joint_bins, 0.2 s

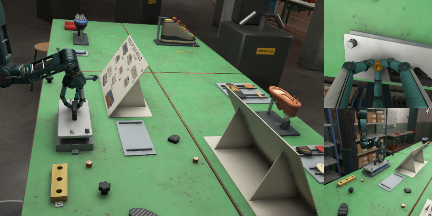R joints 39 -1 118 42 -107 113, 346 -128 88, 0 0 -100, -72 -70 0, 19, tips 0 -17 152, 14 8 152, -17 10 151. Torso joints 805. Base. Camera -257 -1307 746, 62 65 -44, 75 -65 11

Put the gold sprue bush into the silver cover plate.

128 128 127 128 129 127 7 128 128 128 128 128 128 128 128 128 128 128 128 128
